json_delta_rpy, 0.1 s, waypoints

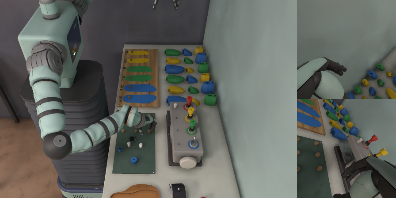R 394 -251 950, 0 -1 -100, 78 62 0, 35, tips 13 16 104, 20 63 105, 5 63 105. L 471 143 1347, 0 0 -100, -100 0 0, 81, tips 13 10 103, 18 -89 104, 3 -90 105. Base. Camera 411 -997 1873, -1 72 -70, 100 1 0

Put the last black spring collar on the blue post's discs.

{"right": {"position": {"x": -40.3, "y": 19.4, "z": -30.0}, "rotation": {"roll": 0.1, "pitch": 0.3, "yaw": 4.0}, "thumb": {"thumb_x": -0.1, "thumb_y": -0.8, "thumb_z": -0.1}, "index": {"index_x": 0.0, "index_y": 0.1, "index_z": 0.0}, "middle": {"middle_x": 0.0, "middle_y": 0.8, "middle_z": -0.1}}, "left": {"position": {"x": 0.1, "y": 0.3, "z": -0.1}, "rotation": {"roll": 0.0, "pitch": -0.1, "yaw": 0.0}}, "base": {"forward": 0.2, "left": 0.1, "turn_left": 0.0}}
